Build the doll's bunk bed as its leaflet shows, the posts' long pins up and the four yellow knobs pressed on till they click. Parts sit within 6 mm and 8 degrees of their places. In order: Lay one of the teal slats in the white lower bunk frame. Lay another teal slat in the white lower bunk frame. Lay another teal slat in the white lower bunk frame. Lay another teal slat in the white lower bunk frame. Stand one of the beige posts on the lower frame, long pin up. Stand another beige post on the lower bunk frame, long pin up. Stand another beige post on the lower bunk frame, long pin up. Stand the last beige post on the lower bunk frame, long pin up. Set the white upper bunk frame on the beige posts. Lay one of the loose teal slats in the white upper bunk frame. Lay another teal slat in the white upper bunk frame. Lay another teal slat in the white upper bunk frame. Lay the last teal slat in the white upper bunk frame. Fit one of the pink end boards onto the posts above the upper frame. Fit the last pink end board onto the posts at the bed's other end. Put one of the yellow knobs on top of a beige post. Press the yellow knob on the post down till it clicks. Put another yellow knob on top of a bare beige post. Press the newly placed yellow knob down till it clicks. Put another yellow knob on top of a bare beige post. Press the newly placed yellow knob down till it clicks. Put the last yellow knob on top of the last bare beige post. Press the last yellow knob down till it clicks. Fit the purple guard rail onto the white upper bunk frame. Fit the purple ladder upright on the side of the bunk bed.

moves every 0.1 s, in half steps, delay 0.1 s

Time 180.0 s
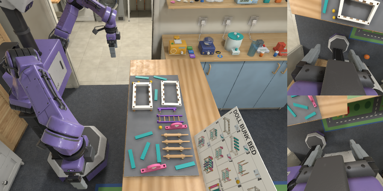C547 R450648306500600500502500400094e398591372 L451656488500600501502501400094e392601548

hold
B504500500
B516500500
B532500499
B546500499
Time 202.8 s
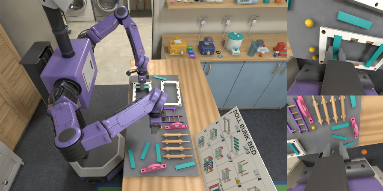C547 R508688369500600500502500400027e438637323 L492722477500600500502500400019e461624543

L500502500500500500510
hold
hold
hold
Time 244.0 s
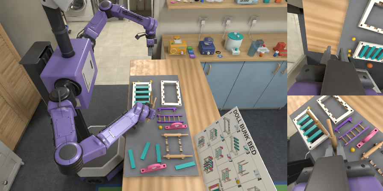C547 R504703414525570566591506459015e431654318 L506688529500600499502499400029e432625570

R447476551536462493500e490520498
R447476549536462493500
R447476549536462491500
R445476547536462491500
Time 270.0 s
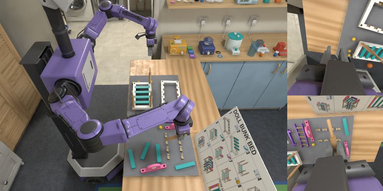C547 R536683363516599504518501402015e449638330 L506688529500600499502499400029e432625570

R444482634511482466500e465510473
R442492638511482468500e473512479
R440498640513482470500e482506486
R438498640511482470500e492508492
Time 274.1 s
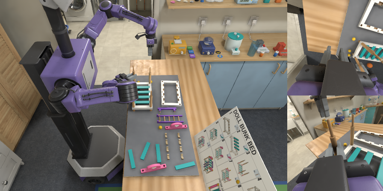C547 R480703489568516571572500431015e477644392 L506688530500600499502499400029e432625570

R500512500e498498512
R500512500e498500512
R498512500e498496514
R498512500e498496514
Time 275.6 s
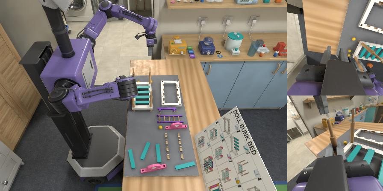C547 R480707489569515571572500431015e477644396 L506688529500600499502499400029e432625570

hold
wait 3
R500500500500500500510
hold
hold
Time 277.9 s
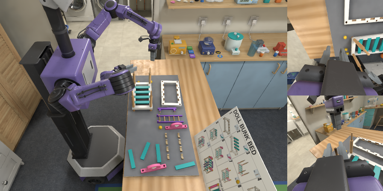C547 R480681488569519570571500430025e471622385 L512688511499600500463500407032e446621559

R522424421475522531500 L530500415500552498500e553502449
R527448393473524535500 L530498415498552498500e551504447
R535474369475524537500 L530500413498552500500e550506443
R538492353477524539500 L530500415498552500500e548510443
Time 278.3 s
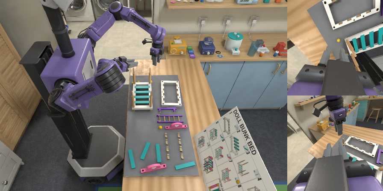C547 R483669476572538558562501422025e461609369 L517688498499600500439500421032e455622550

R542504347477524539500 L530500415500552500500e548512439
R542510345477524539500 L530500415500552498500
R540510345477524537500 L530504417500552498500
R540510343477524537500e427534390 L528512421498552498500
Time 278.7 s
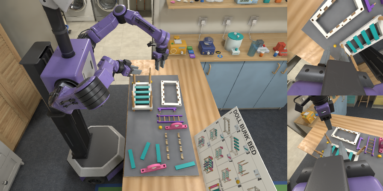C547 R490669452569559543552502414025e449610347 L522688485499600500419499442032e462623540

R538510343477524537500e433544400 L524528431498552498500
R538510343479524539500e438552412 L522546441498552498500
R538510343481524541500e442554424 L517572456500552500500
R538512343485524542500e446554435 L511594470500552500500
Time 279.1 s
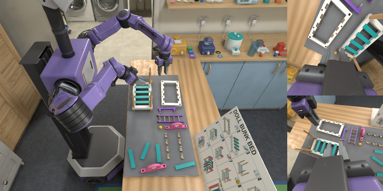C547 R496670428560575528541501409025e439617332 L526692474499600500406500467032e468629533

R538510343485524544500e455548447 L506610482500550498500
R536510343487524544500e463542461 L502618492500546498500
R536510343487524544500e471532471 L500610498500538498500
R534510345487524542500e479524481 L500594500500530498500
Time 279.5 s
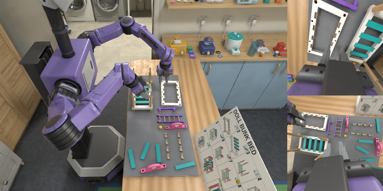C547 R502671404544588516529503404025e432625324 L527709471499600500400499493032e471639531

R534516347485524544500e492514490 L500568500
R530526353485526544500e506508500 L500546500500510500500
R525544373487526544500 L500526500
R517562398489524542500
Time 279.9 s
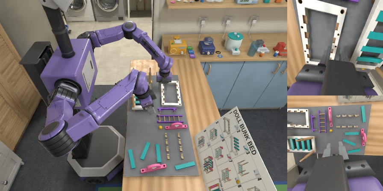C547 R507673382524597506516503401025e431627323 L527720471500600501400500504032e472644531

R510572430491520536500
R503572454493516530500
R499558476495512522500
R498544488496510516500
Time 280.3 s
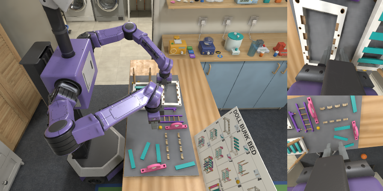C547 R508683370505600501505501400025e435627325 L527721471499600501400499504032e472644530

R500526494
hold
hold
hold
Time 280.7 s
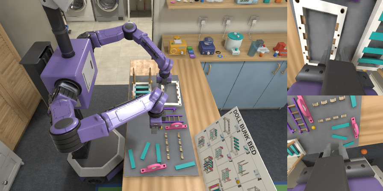C547 R508688369499600500501500400025e437627326 L527721471499600501400499504032e472644530

hold
L500512502
L502524502
L502538502
L502542500
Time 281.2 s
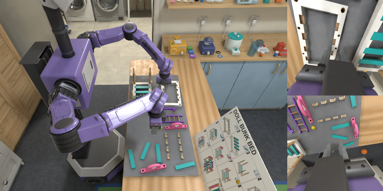C547 R508688369500600500501500400025e437627326 L527724471499600501400499504032e473646530

L500538500498500498500
L500532500
Le500514504
L500510500
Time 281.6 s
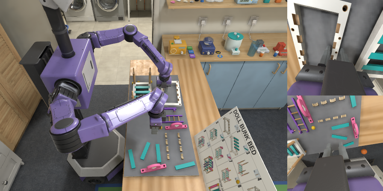C547 R508688369500600500501500400025e437627326 L527729471500600500400500504032e473648530

hold
L500502500500500500468
hold
hold
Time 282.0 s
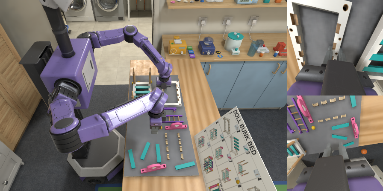C547 R508688369500600500501500400025e437627326 L527730471500600500400500504020e473649530

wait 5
L500486500
L500468500
L500436500
L500406500e492456510
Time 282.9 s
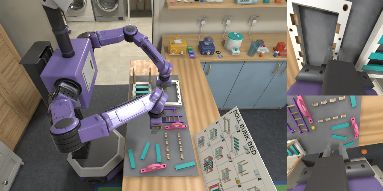C547 R508688369499600500501500400025e437627326 L527726471500600500400500504020e473647530

L498376500e488444512
L498358500500498500500e486436508
L500348500e484430502
L498344498e484428496
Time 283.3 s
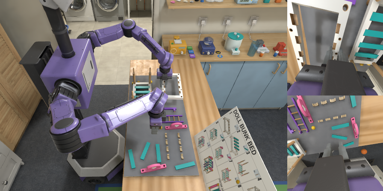C547 R508688369500600500501500400025e437627326 L527706471500600500400500503020e471637532

R498500500 L490346496500498500500e480428497
L474350495e476426499
L442370488500498500500e468428511
L409394482502498500500e463432521
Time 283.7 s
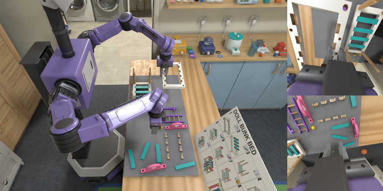C547 R508688369499600500501500400025e437627326 L524683470500600500400500502020e467626532

L379432473502498502500e459442531
L361462470e459452535
L351484468500498502500e459460535
L349496468e461464531
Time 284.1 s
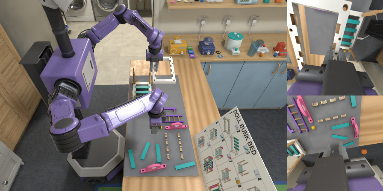C547 R508688369499600500501500400025e437627326 L505674466501600500400501501020e461618538

L353506470500496502500e467470523
L365516472e474476515
L393532479
L426546486
